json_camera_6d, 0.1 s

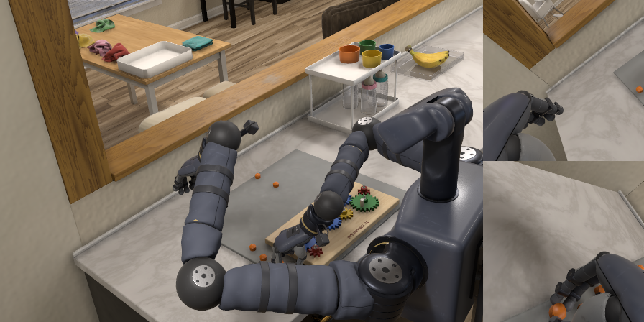R 129 287 1577, 9 85 52, -99 4 12, 12, tips 14 32 124, 24 58 126, 6 59 125, -10 40 59, -21 40 54. L -83 79 1406, 9 85 52, 72 31 -63, 96, tips 15 12 123, 21 -106 124, 4 -106 125, -13 -107 122, -28 -104 102. Base. Camera 1109, -10 -85 -52
{"right": {"position": [0.129, 0.287, 1.577], "rotation": [-0.080, 0.529, -0.845, -0.992, 0.038, 0.118], "gripper": 0.012, "thumb": [0.014, 0.032, 0.124], "index": [0.024, 0.058, 0.126], "middle": [0.006, 0.059, 0.125], "ring": [-0.010, 0.040, 0.059], "little": [-0.021, 0.040, 0.054]}, "left": {"position": [-0.083, 0.079, 1.406], "rotation": [0.691, -0.434, 0.577, 0.716, 0.307, -0.627], "gripper": 0.096, "thumb": [0.015, 0.012, 0.123], "index": [0.021, -0.106, 0.124], "middle": [0.004, -0.106, 0.125], "ring": [-0.013, -0.107, 0.122], "little": [-0.028, -0.104, 0.102]}, "base": [0.000, 0.000, 0.000]}

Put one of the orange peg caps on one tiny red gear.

{"right": {"position": [0.141, 0.257, 1.574], "rotation": [-0.028, 0.527, -0.850, -0.995, 0.066, 0.073], "gripper": 0.000, "thumb": [0.016, 0.041, 0.122], "index": [0.023, 0.053, 0.124], "middle": [0.006, 0.056, 0.123], "ring": [-0.010, 0.041, 0.057], "little": [-0.021, 0.041, 0.053]}, "left": {"position": [-0.083, 0.079, 1.406], "rotation": [0.691, -0.434, 0.577, 0.716, 0.307, -0.627], "gripper": 0.096, "thumb": [0.015, 0.012, 0.123], "index": [0.021, -0.106, 0.124], "middle": [0.004, -0.106, 0.125], "ring": [-0.013, -0.107, 0.122], "little": [-0.028, -0.104, 0.102]}, "base": [0.000, 0.000, 0.000]}
